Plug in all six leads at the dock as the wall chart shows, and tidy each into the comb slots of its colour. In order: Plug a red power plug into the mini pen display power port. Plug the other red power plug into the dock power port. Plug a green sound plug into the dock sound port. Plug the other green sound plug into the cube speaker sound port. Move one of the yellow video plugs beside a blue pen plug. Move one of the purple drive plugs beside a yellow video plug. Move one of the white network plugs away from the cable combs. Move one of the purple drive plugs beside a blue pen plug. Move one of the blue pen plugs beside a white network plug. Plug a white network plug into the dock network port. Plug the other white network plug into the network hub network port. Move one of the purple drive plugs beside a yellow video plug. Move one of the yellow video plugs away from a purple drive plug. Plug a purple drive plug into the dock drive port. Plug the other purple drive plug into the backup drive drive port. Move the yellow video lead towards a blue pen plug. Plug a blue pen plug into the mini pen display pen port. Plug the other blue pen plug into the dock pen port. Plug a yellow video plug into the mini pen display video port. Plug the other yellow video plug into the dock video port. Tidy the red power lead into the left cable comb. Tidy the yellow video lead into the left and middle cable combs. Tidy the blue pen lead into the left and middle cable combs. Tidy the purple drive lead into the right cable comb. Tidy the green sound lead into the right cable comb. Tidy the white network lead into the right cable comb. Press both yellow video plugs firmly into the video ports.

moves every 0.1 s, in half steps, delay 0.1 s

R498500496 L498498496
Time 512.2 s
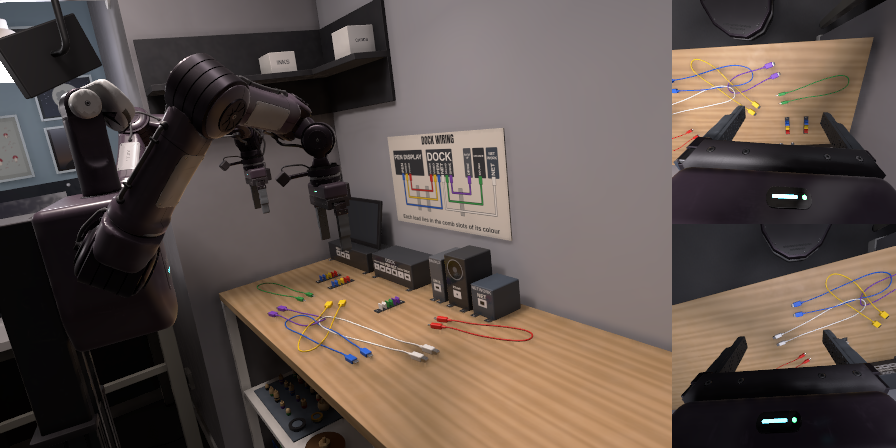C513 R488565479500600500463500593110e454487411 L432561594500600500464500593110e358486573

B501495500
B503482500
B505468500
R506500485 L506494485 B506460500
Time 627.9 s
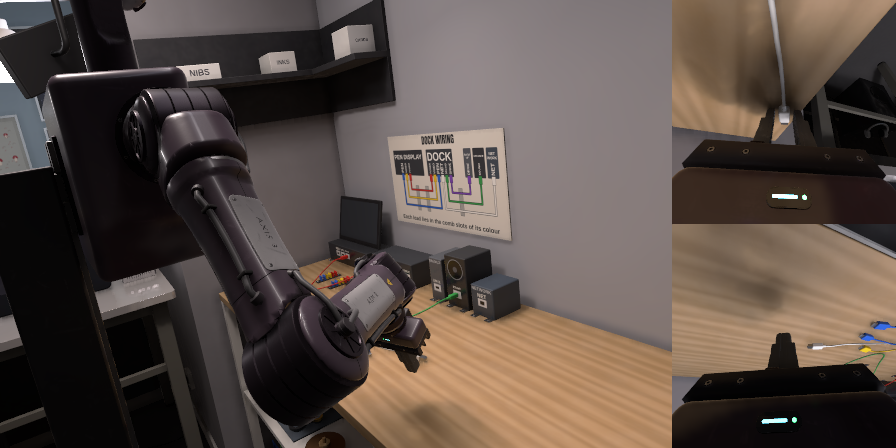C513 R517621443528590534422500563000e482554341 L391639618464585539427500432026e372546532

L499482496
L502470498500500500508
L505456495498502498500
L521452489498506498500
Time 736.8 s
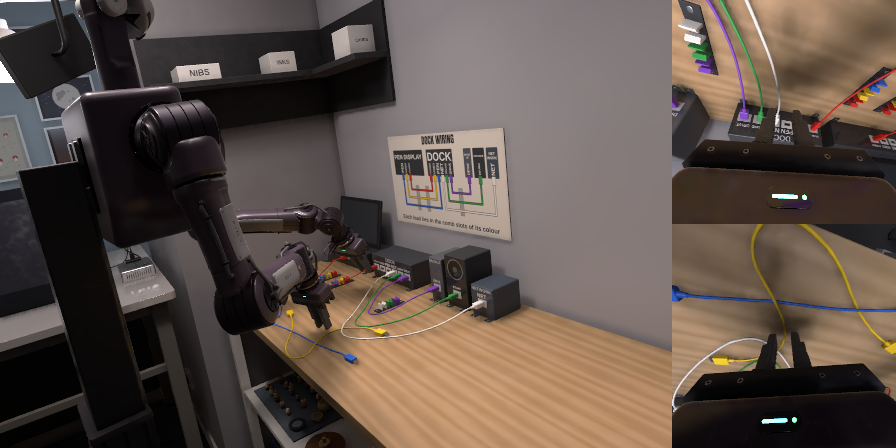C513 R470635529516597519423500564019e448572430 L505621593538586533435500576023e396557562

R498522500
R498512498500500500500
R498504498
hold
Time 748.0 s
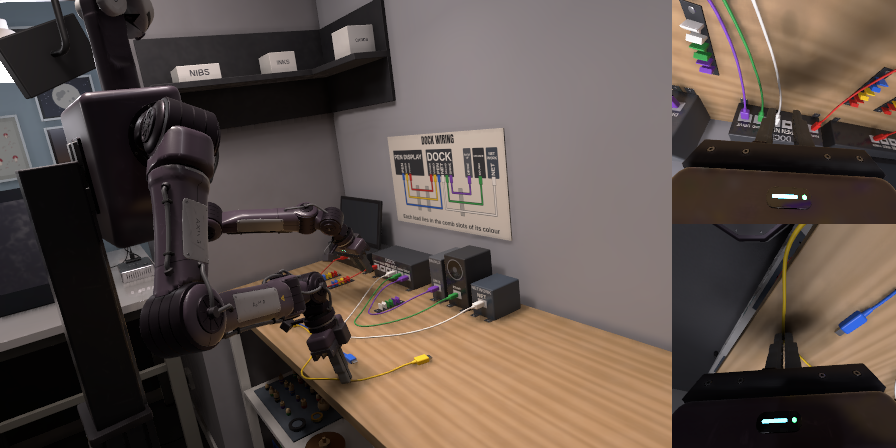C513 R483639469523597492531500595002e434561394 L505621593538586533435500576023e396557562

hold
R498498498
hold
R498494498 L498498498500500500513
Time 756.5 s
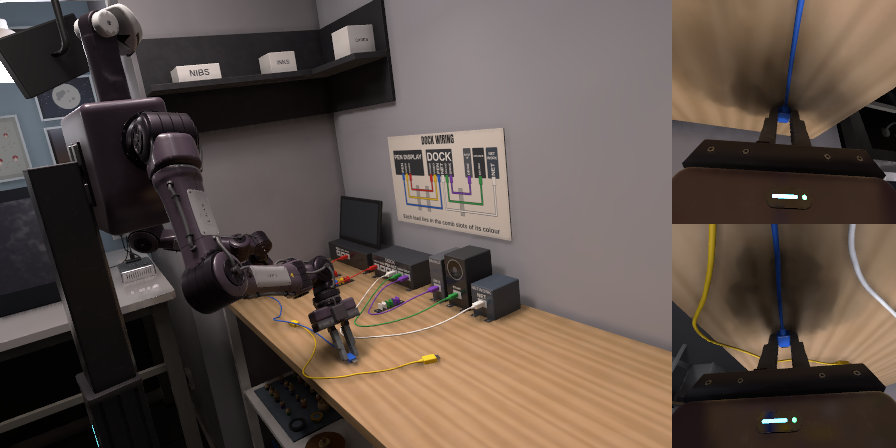C513 R485639493524588459587500549016e433564439 L401638639466585539424500435017e338566593

R502458532500484500500 L513458506500516500500
R502456550500474500500 L521456509500526500500
R504460564498468500500 L528460513500534500500
R503460570500466500500 L532462514500536500500
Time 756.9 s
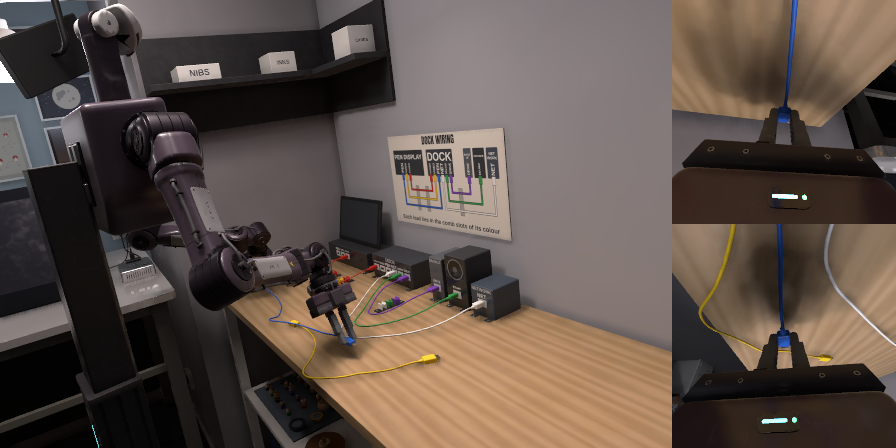C513 R486630500528588462581500559016e438562440 L404630641471585543417500445017e335564596

R503460572500464500500 L532460516500536500500
R503462572500464500500 L532460516502536498500
R503462572502464500500 L530462514500536498500
R503460572502464500500 L532460514500538500500
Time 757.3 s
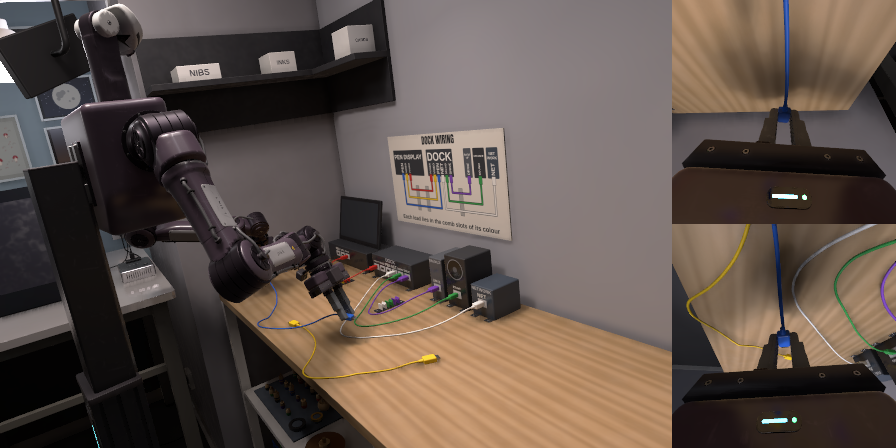C513 R487622516538588470562500579016e445562445 L412622644484585550405500470017e333563598

R503460570500464500500 L532460512500538500500
R505462570500464500500 L532462512502536500500
R505462572500464500500 L532462514502536500500
R505462572500464500500 L534460514500538500500
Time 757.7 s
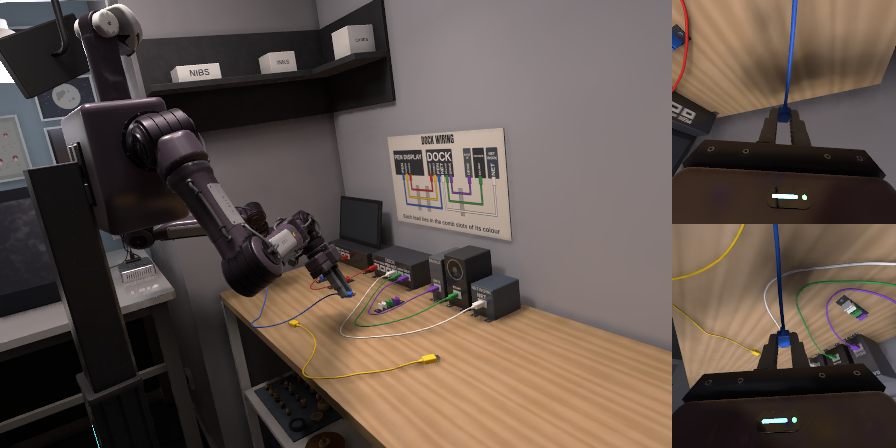C513 R488613532545588482537500593016e448563453 L419613647499585552400500499017e332563597

R503462572502464502500 L532460514500538500500
R503460570502464500500 L532462514500536498500
R505460570500464500500 L532460512500536498500
R505462570500464500500 L532460512500536500500
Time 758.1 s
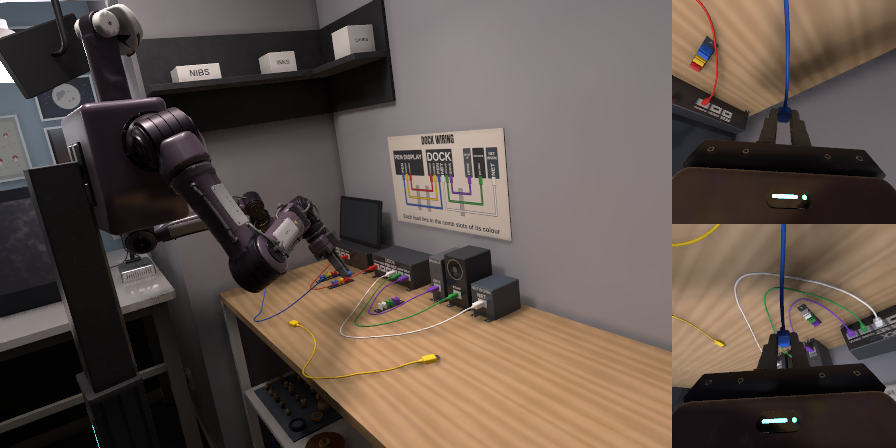C513 R490605549548588495510500599016e449564462 L427605651514585550404500527017e334566591

R505460572502464500500 L534460514500536500500
R505460570500464500500 L534460514500536500500
R503460570500464500500 L534460512502538500500
R503462570502464500500 L532460512502538500500
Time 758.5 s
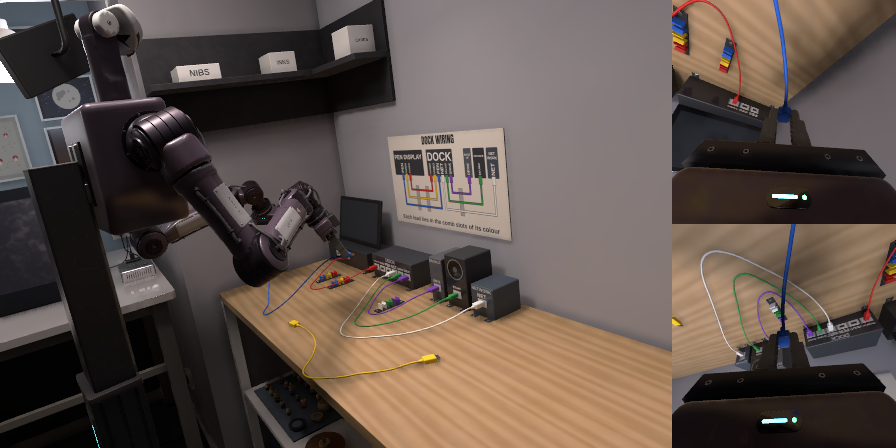C513 R491596565547588508482500598016e448566473 L435596654528585544415500553017e344570585

R503462570502464500500 L532460512500536500500
R504462566500466500500 L530462512500534500500
R504464560500468500500 L528466511500532500500
R502472546502476500500 L521472507500524500500
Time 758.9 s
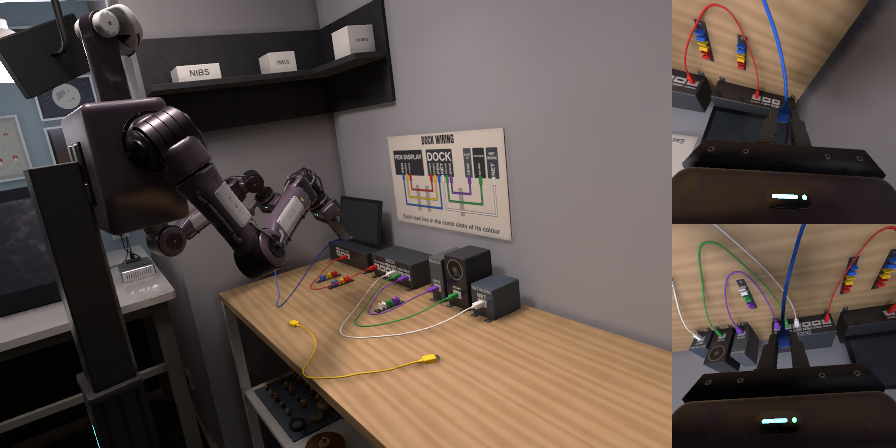C513 R492588581543588521456500590016e446565486 L442588658539585535434500575017e360569581

R500482528502486500500 L514480502500514500500
R499490510500494500500 L506490499500506500500
R498496500500498500500 L499494496500502500500
hold
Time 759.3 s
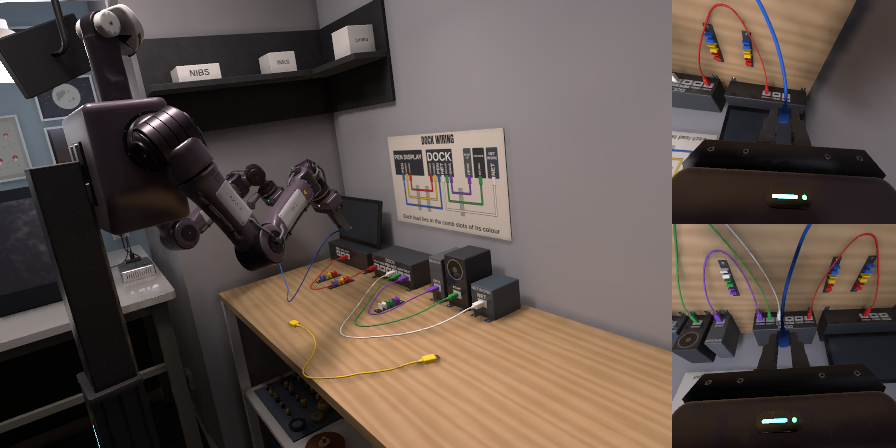C513 R493584589540588526445500583016e445564492 L446584659543585529444500583017e369567580

R499498496
hold
hold
B501504498
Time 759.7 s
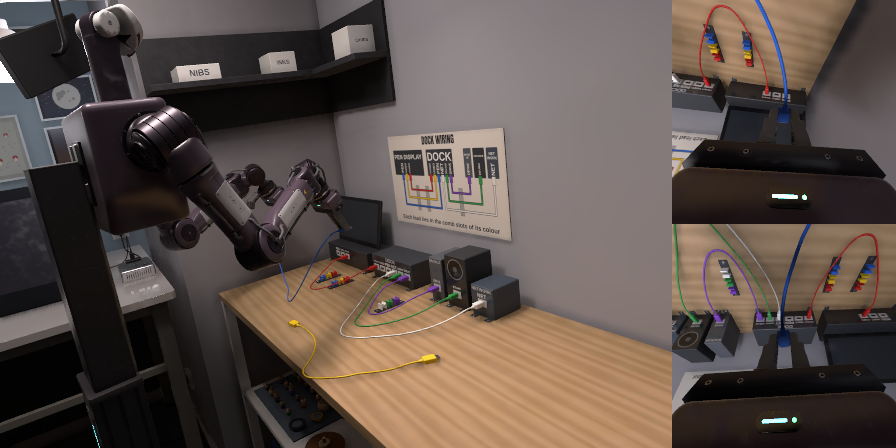C513 R493584589540588526445500583016e445564492 L446584659543585529444500583017e369567580

B502515490
B504528481
B506536477
B506536478
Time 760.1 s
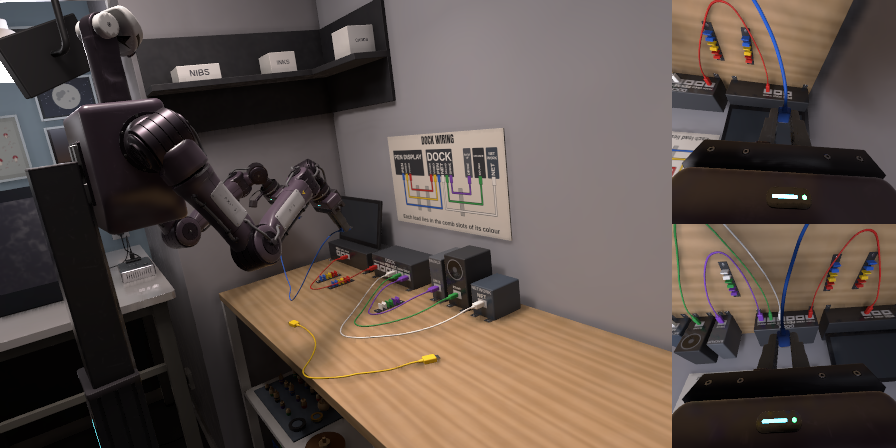C513 R492584589540588525448499585016e441564495 L448583662544585528447499585017e368567586

B504527484
B501512492
hold
hold
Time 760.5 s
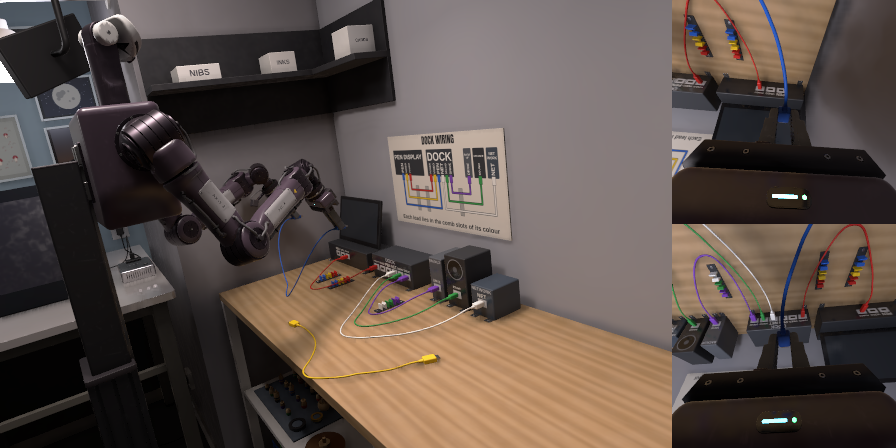C513 R489584596542588523451501587016e435564502 L448585670546585525451501587017e366567596

hold
L495502507
hold
hold
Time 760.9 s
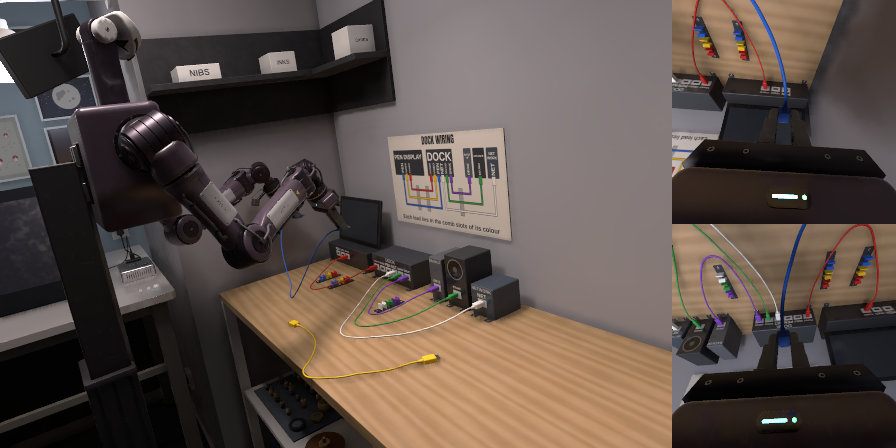C513 R491584593541588523452499587016e435564501 L450584667545585526451500587017e366567595

hold
hold
hold
R499498496
